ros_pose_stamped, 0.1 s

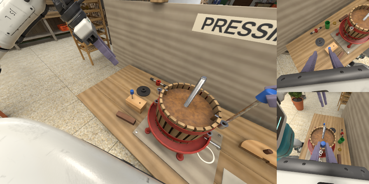R 359 -174 388, 20 66 -72, 96 -29 0, 21. L 468 292 321, 35 -35 -87, -71 -70 0, 50. Base. Camera 143 31 526, 63 27 -73, 39 -92 0
right_pose: {position: {x: 0.3587, y: -0.1740, z: 0.3876}, orientation: {x: -0.744, y: -0.553, z: -0.300, w: 0.224}}
right_gripper: {position: 0.0206}
left_pose: {position: {x: 0.4678, y: 0.2919, z: 0.3206}, orientation: {x: 0.891, y: -0.373, z: 0.238, w: 0.098}}
left_gripper: {position: 0.0496}
base: {forward: 0.0000, left: 0.0000, turn_left: 0.000}

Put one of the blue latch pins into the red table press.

right_pose: {position: {x: 0.3591, y: -0.1739, z: 0.3856}, orientation: {x: -0.745, y: -0.553, z: -0.300, w: 0.223}}
right_gripper: {position: 0.0003}
left_pose: {position: {x: 0.4677, y: 0.2919, z: 0.3207}, orientation: {x: 0.891, y: -0.373, z: 0.238, w: 0.098}}
base: {forward: -0.0001, left: 0.0000, turn_left: 0.000}
